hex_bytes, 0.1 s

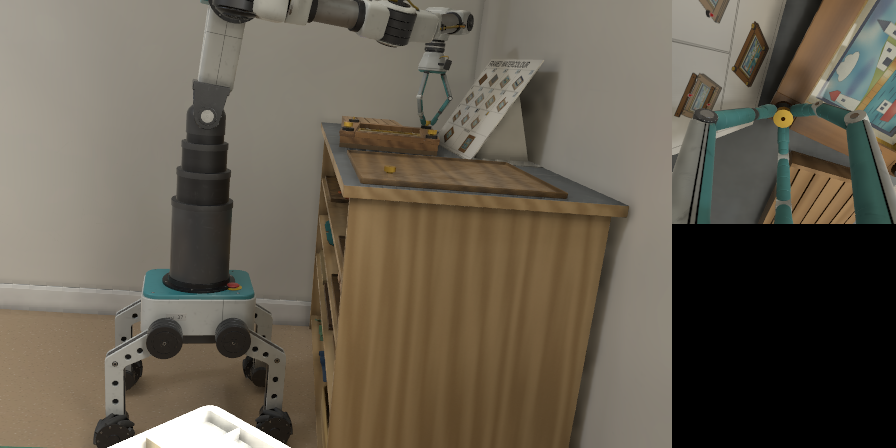R 287 149 2029, 0 100 0, -99 0 13, 19, tips 0 -17 199, 14 8 199, -14 7 199. Base. Camera 1016, 2 23 97, 100 -8 0

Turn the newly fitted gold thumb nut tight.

8008008007FF7FFAD2FA5800800800800800800800800800800800800
